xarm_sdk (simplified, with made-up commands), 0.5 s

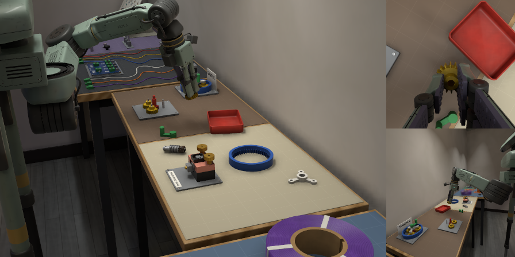R 621 146 125, 28 9 -96, 50 -86 6, 16. Base. Camera 248 -1211 592, 25 89 -39, 96 -29 -4
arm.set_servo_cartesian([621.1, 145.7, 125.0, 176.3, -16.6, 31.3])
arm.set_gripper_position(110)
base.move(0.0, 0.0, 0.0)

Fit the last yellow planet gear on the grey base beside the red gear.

arm.set_servo_cartesian([581.4, 282.4, 119.0, 180.6, -4.0, 27.8])
arm.set_gripper_position(65)
base.move(-0.2, -0.1, 0.0)
